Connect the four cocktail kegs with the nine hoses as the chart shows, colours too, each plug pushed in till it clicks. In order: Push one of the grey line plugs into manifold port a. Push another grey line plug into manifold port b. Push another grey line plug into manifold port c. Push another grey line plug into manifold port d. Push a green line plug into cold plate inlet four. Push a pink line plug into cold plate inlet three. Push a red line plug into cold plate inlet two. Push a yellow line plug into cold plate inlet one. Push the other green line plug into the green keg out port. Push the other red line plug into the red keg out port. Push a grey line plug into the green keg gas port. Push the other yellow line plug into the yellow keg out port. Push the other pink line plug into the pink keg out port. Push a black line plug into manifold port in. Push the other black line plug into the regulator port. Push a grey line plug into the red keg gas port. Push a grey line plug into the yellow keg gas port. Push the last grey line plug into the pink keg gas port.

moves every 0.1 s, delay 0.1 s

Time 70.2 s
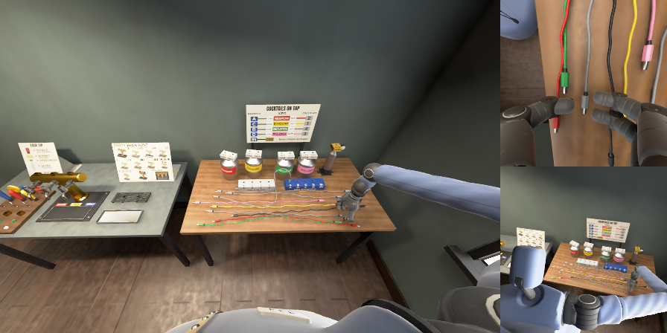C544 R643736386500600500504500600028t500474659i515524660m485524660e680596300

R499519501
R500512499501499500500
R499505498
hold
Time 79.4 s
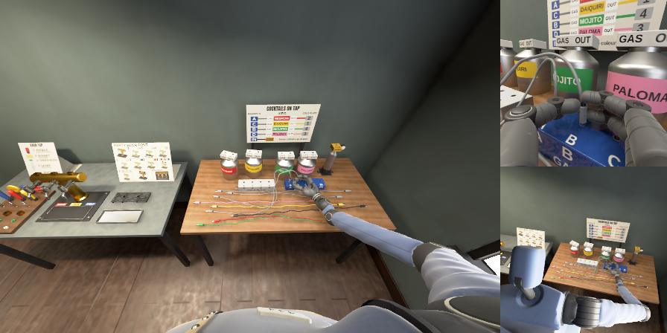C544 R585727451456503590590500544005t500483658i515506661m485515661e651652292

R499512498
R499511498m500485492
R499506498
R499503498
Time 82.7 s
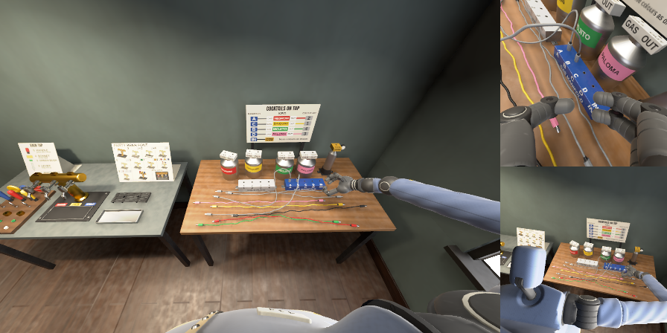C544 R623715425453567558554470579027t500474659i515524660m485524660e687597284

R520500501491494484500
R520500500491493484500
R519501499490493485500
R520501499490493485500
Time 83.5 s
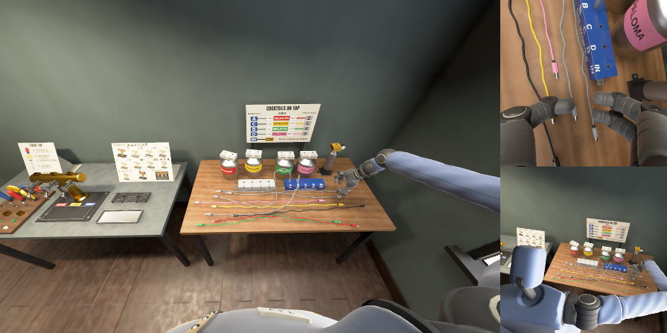C545 R644718424481594528521476595027t500474659i515524660m485524660e681592300

R516512496488491488500e477505537
R510519497488490489500
R504523499488491490500
R500524500490493492500
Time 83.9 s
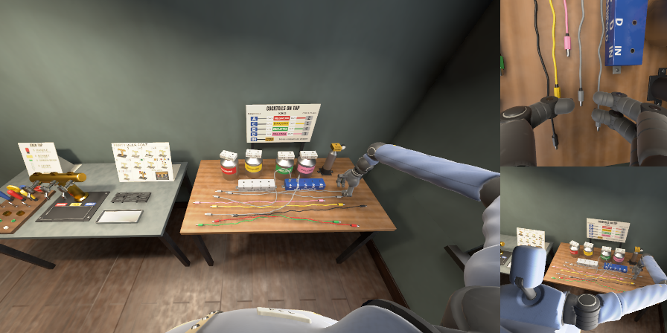C545 R651724422493599512506489599027t500474659i515524660m485524660e673593313

R499522500492495495500
R498512499496497497500
R498503499
hold
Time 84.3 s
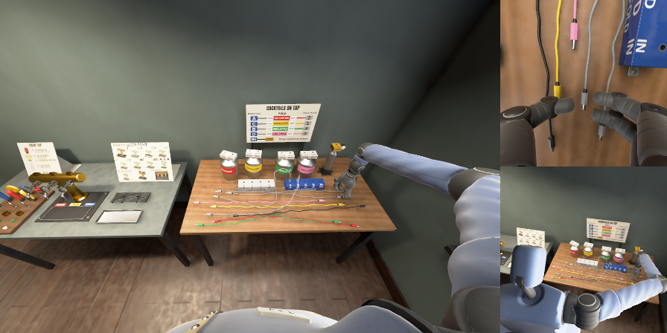C545 R651733421500600500497500600027t500474659i515524660m485524660e664597323

hold
hold
hold
hold
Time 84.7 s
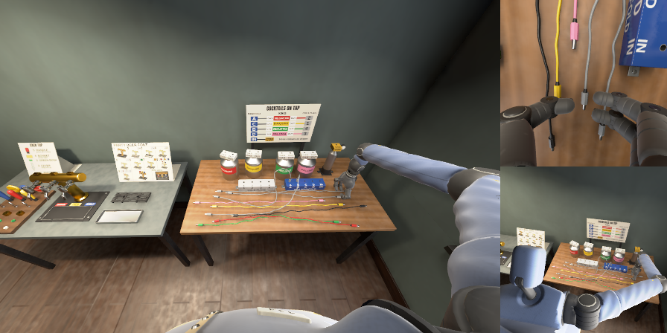C545 R651733422500600500497500600027t500474659i515524660m485524660e664598324

hold
R498509500
R498520501
R497525502
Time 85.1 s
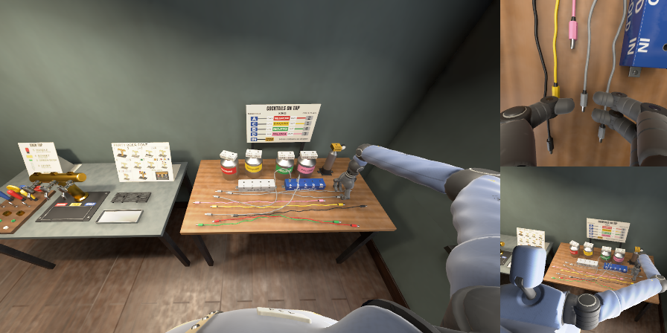C545 R651736422500600500497500600027t500474659i515524660m485524660e663599325

R499523501
R498518500
R499512499
R499506498
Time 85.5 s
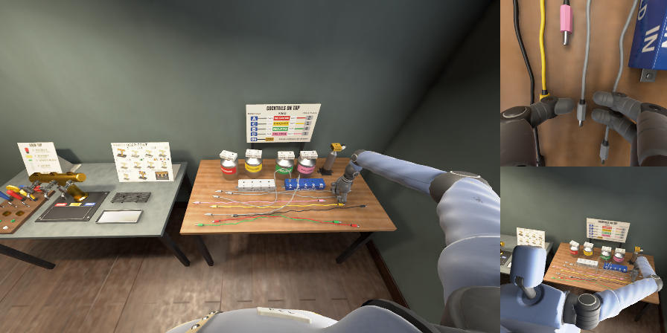C545 R651746423500600500497500600027t500474659i515524660m485524660e658605327

hold
Ri500501500
hold
hold
Rt500504500i500496500m500495500
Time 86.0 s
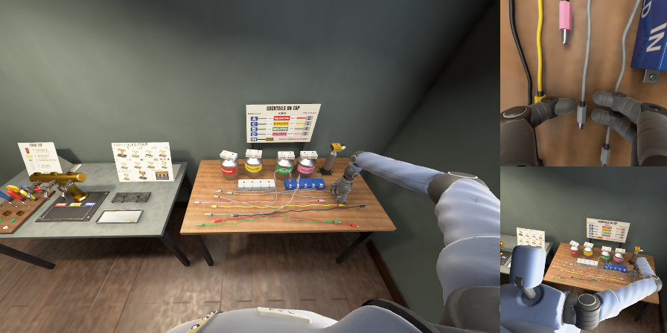C545 R651747423500600500497500600027t500475658i515524660m485524660e657606328

hold
Rt500504500
Rt500503500i500496500m500495500
Ri500496500m500496500
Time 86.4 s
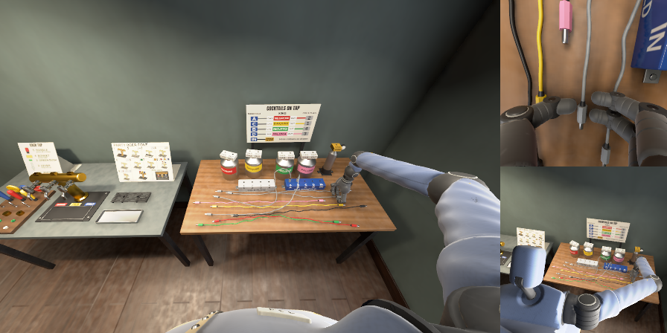C545 R651747423500600500497500600020t500478658i515521660m485520660e657606327

Rt500503501i500496501m500496501
Rt500503501i500496501m500496501
Rt500504500i500496500m500495500
Rt500498500i500495500m500501500
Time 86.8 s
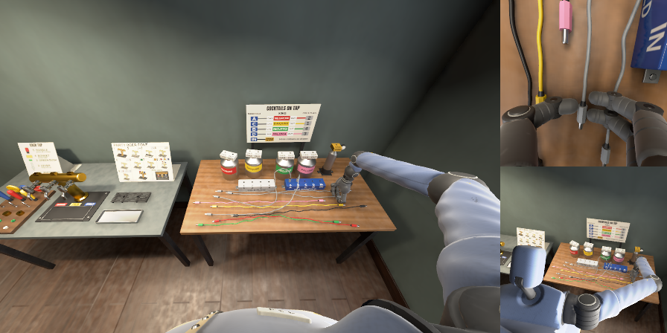C545 R651747423500600500497500600014t500480658i515517660m485516660e657606327

Ri500495500m500501500
Ri500495500
Ri500495500
Ri500495500
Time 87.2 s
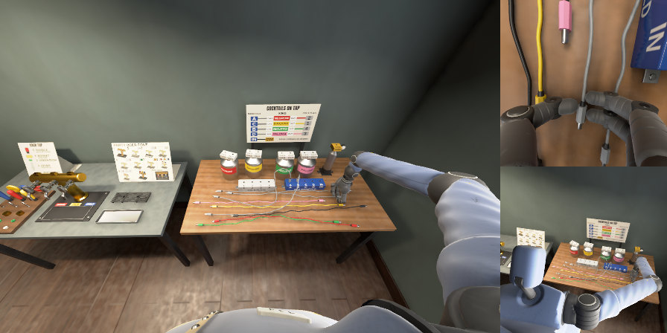C545 R651747423500600500497500600011t500479658i515511660m485515660e657606327

Ri500495500
Ri500495500
Ri500495500
Rt500502500i500499500
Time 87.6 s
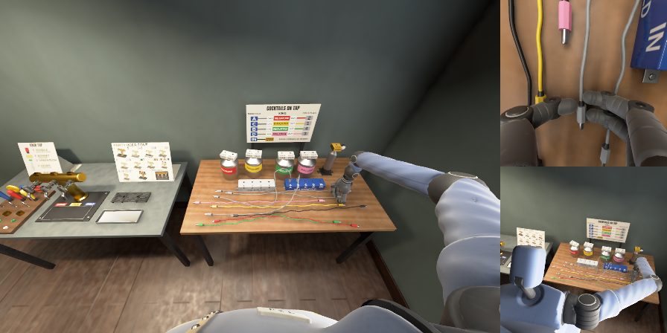C545 R651747423500600500497500600010t500479658i515507660m485515660e657606327

Rt500508497i500496497m500495498
Rt500514493i500491494m500490495
Rt500518491i500487492m500486493
R499496498m500486493
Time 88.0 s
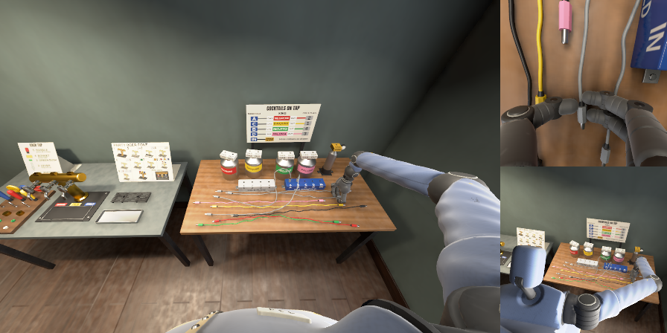C545 R651747423500600500497500600007t500481658i515506660m485515660e657606327

R499490498
R499482499i500488494m500487494
R499477499t500511494i500491495m500489495e502490504
R499481498t500512494i500490494m500488495
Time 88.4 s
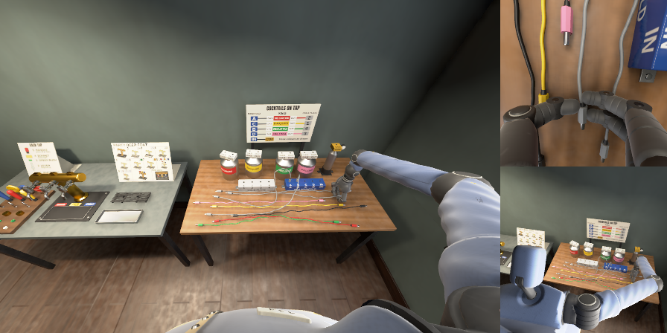C545 R650744423500600500497500600005t500483658i515506660m485515660e659604326

R499489499t500514493i500488493m500487494
Rt500515492i500487492m500485493
Rt500516491i500486492m500484492
Ri500486491
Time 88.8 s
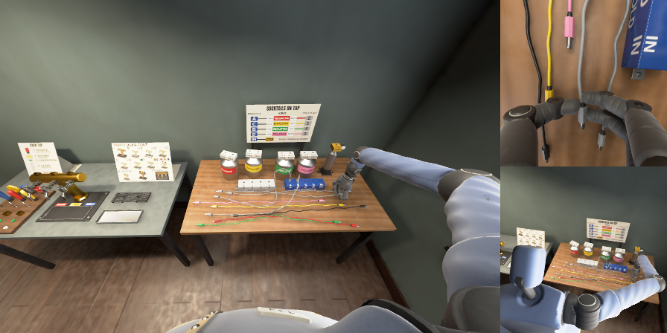C545 R651739423500600500497500600005t500483658i515506660m485515660e661601326

Rt500516491
hold
hold
hold
R500485498504503502500
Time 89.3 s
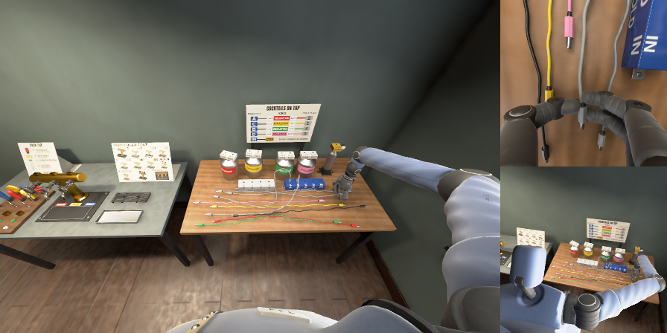C545 R651739423500600500497500600004t500483658i515506660m485515660e661601326

R499472498508507505500
R498468499510509508500
R493470502511509510500
R489475506511510511500
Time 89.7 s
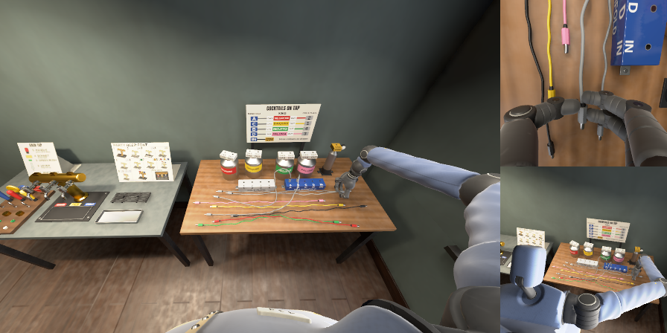C545 R650731423494599510506491599004t500483658i515505660m485515660e670597316

R486480510511510511500
R484485511511509512500
R482487512511509513500
R482489511511509514500
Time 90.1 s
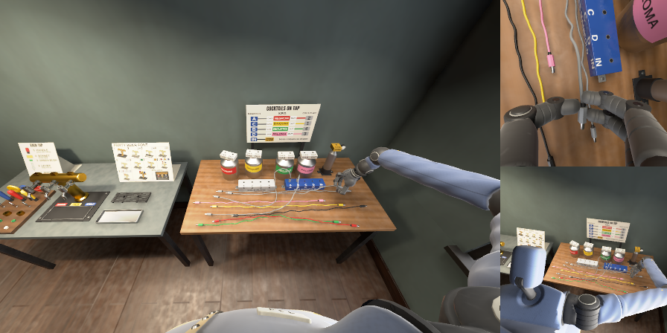C545 R644723428482595526522478595004t500483658i515505660m485515660e677596306

R481489509510508514500
R482489508510507514500e506505485
R480489508510507515500e505506485
R480490507510507515500
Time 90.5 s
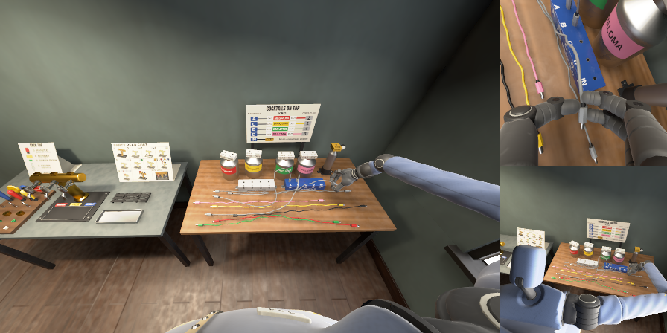C545 R636719433468585542539472588004t500483658i515505660m485515660e681597298

R481490506510507515500
R481490506510507515500
R480490506510507516500
R479490505510507516500
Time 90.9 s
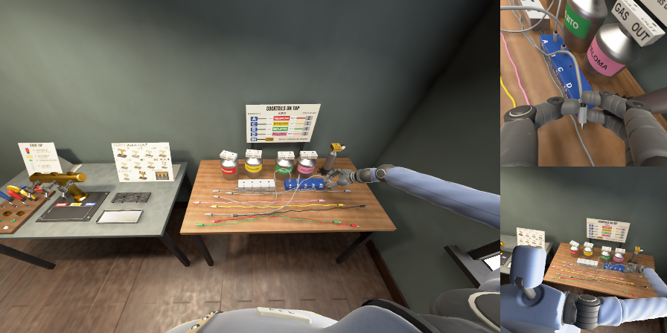C545 R629715436458573554552471580004t500483658i515505660m485515660e682601292

R479490505510506515500
R478490505510506515500
R477491504509506515500
R478491504509507515500
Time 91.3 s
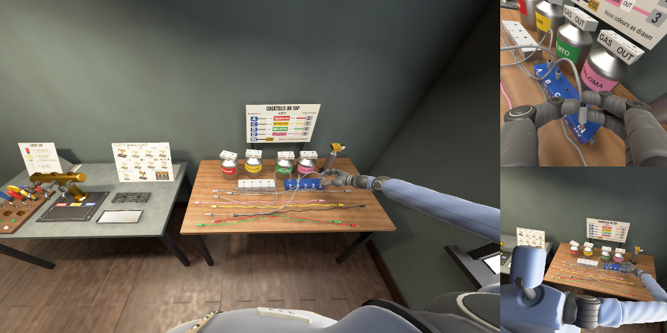C545 R618711440449553568567475570004t500483658i515505660m485515660e682607287

R477490504510507516500e490527495
R475492504510506516500
R475494505510506515500
R477503507509507515500
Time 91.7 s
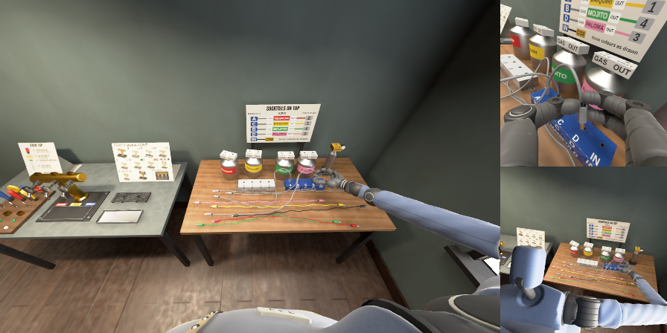C545 R609707442446532578578484560004t500483658i515505660m485515660e679617284

R479512510509507516500
R483521511509506515500
R487525512508505513500
R491525510505503508500
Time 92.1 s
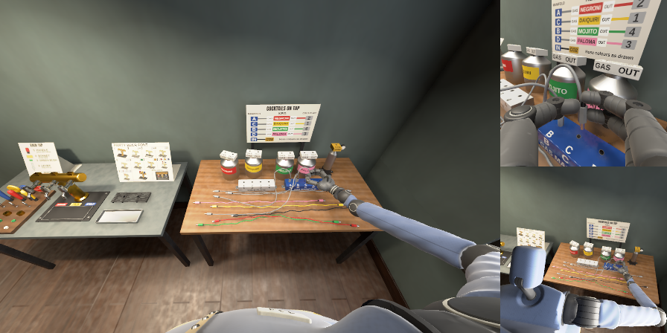C544 R601710446448513584585494553004t500483658i515505660m485515660e667636284

R493520508502502503500
R496510505t500515492i500487493m500485493
Rt500513493i500489493m500487493e494503506
Rt500512494i500490494m500488494
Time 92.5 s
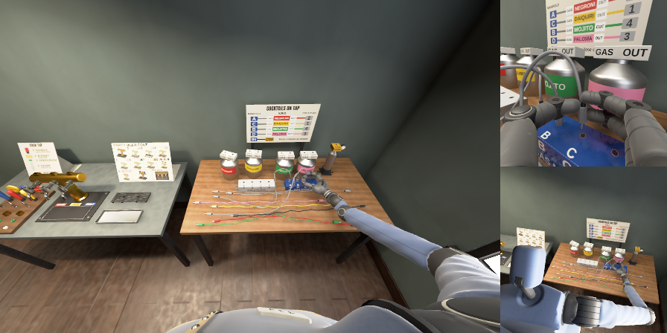C545 R598720450450504587587500550004t500483658i515505660m485515660e657648286

hold
hold
hold
hold
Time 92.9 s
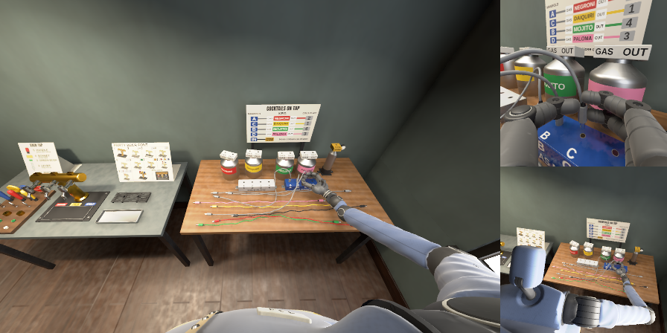C545 R598720450451504587587500549005t500483658i515505661m485515661e657647287

hold
hold
R500502499
R501506498
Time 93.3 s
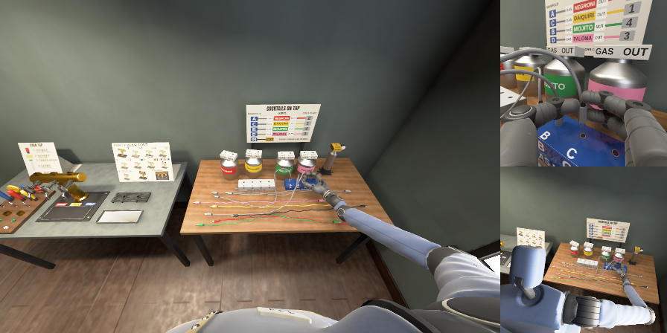C545 R598720450451504587587500549005t500483658i515505661m485515661e657647287

R500506498
R500504499
R500504499
R500505499
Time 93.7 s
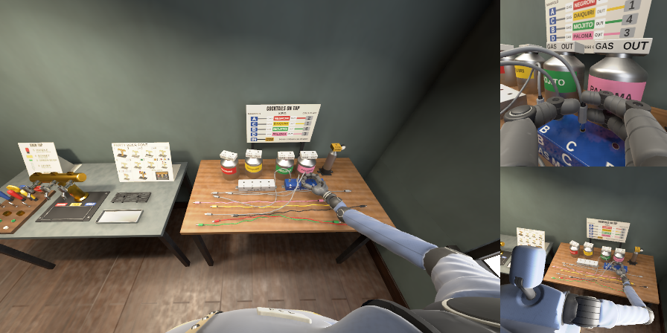C545 R599724450451504587587500549005t500483658i515505661m485515661e655649287

R499505499
R500506499
R500508499t500514492i500488492m500486493
R499508499t500515491i500487492m500485492
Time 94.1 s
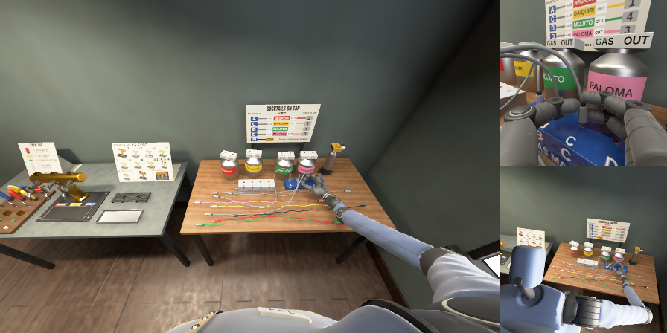C544 R599726450451503587587500549005t500483658i515505661m485515661e653651288

R499509499t500517490i500486491m500484492
R500511498
hold
R499506498
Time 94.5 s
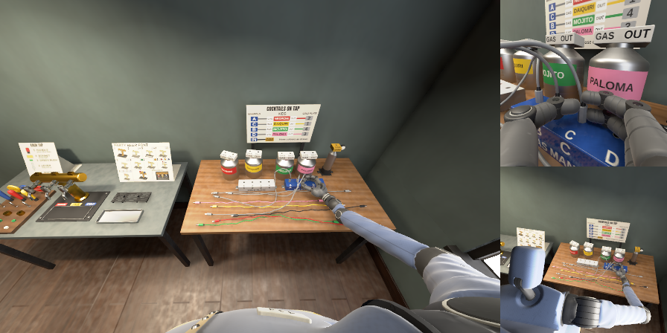C544 R599728451451503587587500549004t500483658i515505661m485514661e651653289

R499502498
R499499498
R499498498
hold
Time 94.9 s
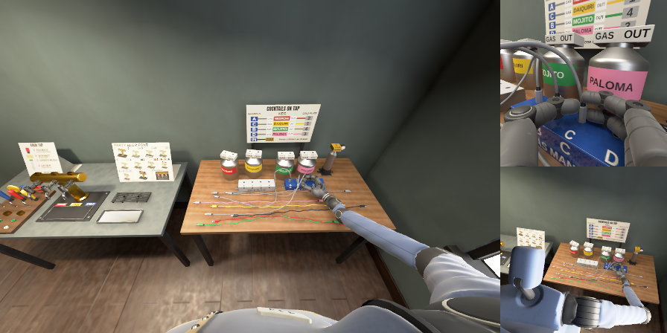C544 R599728451451504587587500549004t500483658i515505661m485514661e652652289

hold
hold
R499498497t500512493i500492493m500489493
Rt500501499i500506498m500500497
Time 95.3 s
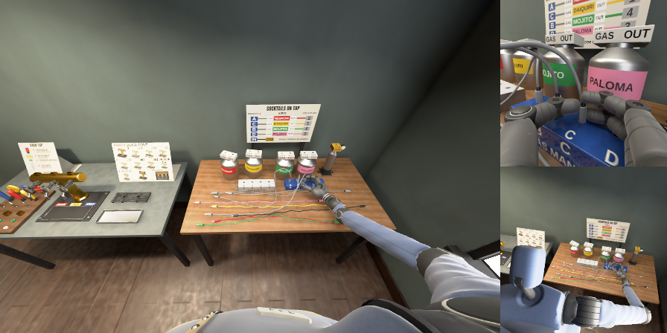C545 R599728450451504587587500549004t500483658i515505661m485514661e652652288

R500498496t500492502i500511499m500508499
R505496489t500490502i500517499m500509499
R510493479t500490502i500516499m500509500e513493488
R516490469t500496499i500510500m500505500e520488481
